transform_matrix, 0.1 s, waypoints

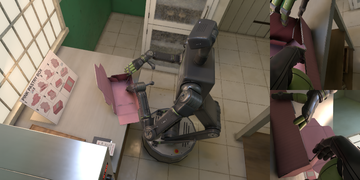R 453 -113 868, 72 41 -57, -1 82 58, 58, tips 15 10 125, 22 87 125, 2 80 125, -13 84 121, -28 85 109. L 370 37 815, -6 11 -99, -62 78 12, 96, tips 18 9 123, 20 -105 124, 4 -106 126, -13 -107 122, -28 -104 103. Base. Camera 252 847 2075, 8 -56 -83, -98 -21 4
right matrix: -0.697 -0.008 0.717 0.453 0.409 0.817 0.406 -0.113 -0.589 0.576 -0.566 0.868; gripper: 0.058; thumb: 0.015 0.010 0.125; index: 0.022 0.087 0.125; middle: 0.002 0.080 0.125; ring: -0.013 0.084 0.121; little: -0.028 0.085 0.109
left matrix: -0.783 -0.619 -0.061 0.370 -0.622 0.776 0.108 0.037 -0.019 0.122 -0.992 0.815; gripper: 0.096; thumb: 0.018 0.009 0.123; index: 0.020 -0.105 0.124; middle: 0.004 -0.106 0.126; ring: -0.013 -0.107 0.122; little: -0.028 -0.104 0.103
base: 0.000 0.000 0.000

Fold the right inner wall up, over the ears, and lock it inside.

right matrix: -0.711 -0.001 0.703 0.455 0.399 0.822 0.405 -0.111 -0.578 0.569 -0.585 0.863; gripper: 0.062; index: 0.015 0.072 0.125; middle: 0.015 0.103 0.125; ring: -0.013 0.085 0.121
left matrix: -0.823 -0.561 -0.094 0.363 -0.568 0.812 0.131 0.034 0.003 0.161 -0.987 0.810; gripper: 0.085; thumb: 0.010 0.007 0.123; index: 0.034 -0.096 0.126; middle: 0.002 -0.107 0.126; little: -0.028 -0.105 0.102
